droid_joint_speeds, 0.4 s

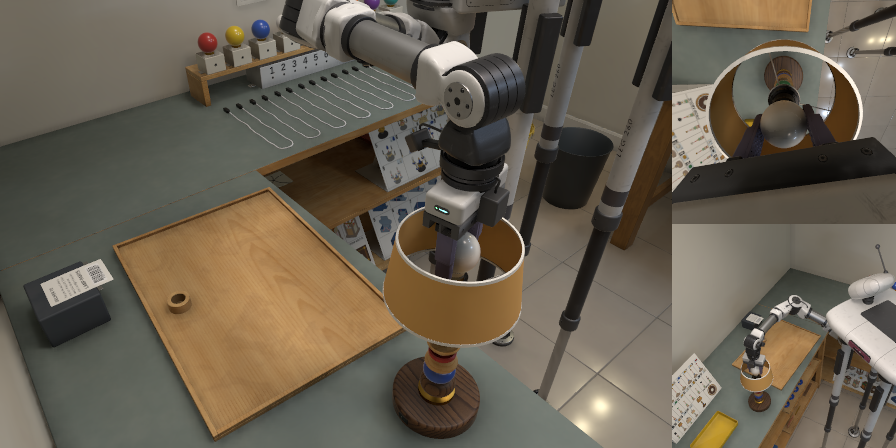R joints -31 114 -92 86 -66 89 165, 368 538 315, 0 0 -100, -75 -67 0, 52. Torso joints 666. Base. Camera 580 1016 762, -10 -78 -61, -99 14 -3

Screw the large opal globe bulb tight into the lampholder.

[0.00, 0.00, 0.00, 0.00, 0.00, 0.00, 0.00, 0.39, 0.000, 0.000, 0.000, 0.000]
